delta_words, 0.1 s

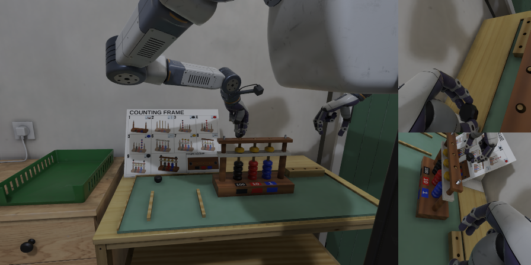R 475 179 747, 0 100 0, -93 0 38, 45, tips 15 17 125, 24 77 126, 7 77 125, -10 40 66, -22 39 59. L 161 204 804, 0 100 0, -54 0 -84, 23, tips 15 -27 124, 23 -64 126, 6 -65 125, -10 -43 56, -22 -42 51. Base. Camera 411, 0 25 97, 100 -2 0

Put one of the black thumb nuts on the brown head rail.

R right 0 open 1t500499500m500500500r500500500l500500500 L right 57 up 20 near 13 tipaway 0 close 15t501487497i499507498m500506498r500500500l500500500 B500500500
